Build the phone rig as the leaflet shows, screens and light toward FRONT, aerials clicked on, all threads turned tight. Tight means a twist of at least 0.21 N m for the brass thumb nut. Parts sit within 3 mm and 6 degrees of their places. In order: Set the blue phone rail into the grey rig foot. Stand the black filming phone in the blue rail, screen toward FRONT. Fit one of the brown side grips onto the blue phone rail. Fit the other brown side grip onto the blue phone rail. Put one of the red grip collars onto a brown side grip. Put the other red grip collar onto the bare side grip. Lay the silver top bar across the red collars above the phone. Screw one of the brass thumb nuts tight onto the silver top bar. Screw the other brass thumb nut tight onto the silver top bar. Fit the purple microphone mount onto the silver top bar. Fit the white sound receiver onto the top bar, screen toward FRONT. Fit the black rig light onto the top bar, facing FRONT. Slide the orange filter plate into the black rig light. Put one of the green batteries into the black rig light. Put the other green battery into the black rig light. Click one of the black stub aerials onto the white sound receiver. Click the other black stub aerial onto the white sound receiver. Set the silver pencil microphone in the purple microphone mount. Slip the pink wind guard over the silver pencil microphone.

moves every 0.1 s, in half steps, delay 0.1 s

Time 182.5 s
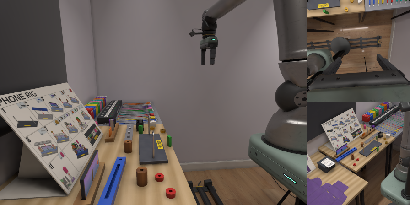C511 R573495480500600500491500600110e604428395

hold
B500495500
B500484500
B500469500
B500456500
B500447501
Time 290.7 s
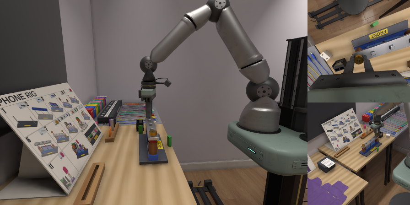C511 R496554439500600500483500401027e568439440

hold
R500502500500546500500
R500502500500594500500
R500502500500608500500
R500502500500610500500
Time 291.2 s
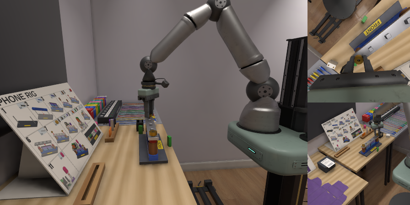C511 R496554439500600500442500419027e567439438

R500502500499610502500
R500502500499608502500
R500500500500608500500
R500500500500608500500
R502500501499608502500
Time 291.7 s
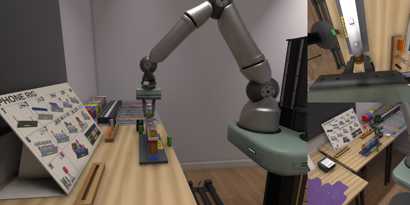C511 R496554439500600500401500510027e566439431

R502500501500608500500
R502500501500610500500
R502500501500610500500
R502500501500608500500
R502500501500608500500
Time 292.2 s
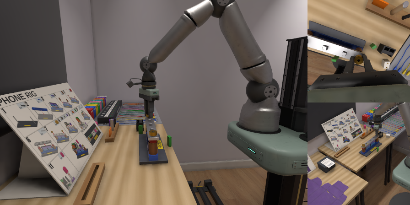C511 R496554439499600500459499591027e566439424

R502500501500608500500e496504469
R503500499499608502500
R503500499499608502500
R503500499498608499500
R503500499498608499500
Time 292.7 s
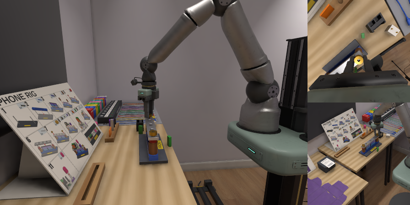C511 R496554439499600501558500581027e565440417

R501500498497608501500
R501500498497608501500
R501500498499610502500e493510462
R501500498500608500500
R501500498500608500500
